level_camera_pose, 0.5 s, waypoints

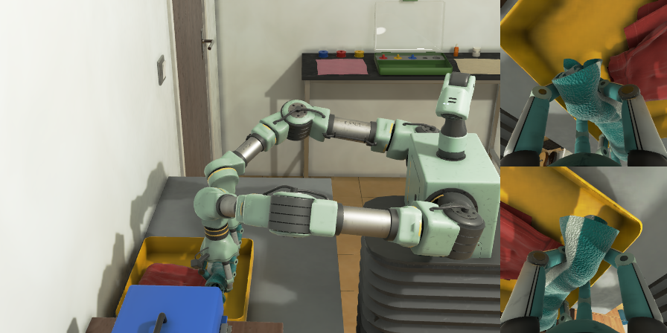R -81 1019 1514, 6 100 0, 99 -6 -9, 24, tips 0 -23 148, 15 11 147, -14 11 147. L -95 1019 1365, 6 100 0, -99 6 9, 26, tips 0 24 149, 15 -11 147, -15 -13 147. Base. Camera 1891, -1 45 89, 100 2 0
R480755628506600500599494491024t500500500i500500500m500500500 L476755591506600500401506509026t500500500i500500500m500500500 B500500500

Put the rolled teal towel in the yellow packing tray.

R480758629506600499599494490010t500505498i500498500m499497500 L477758591506600499401506509011t500494498i500502500m500504499
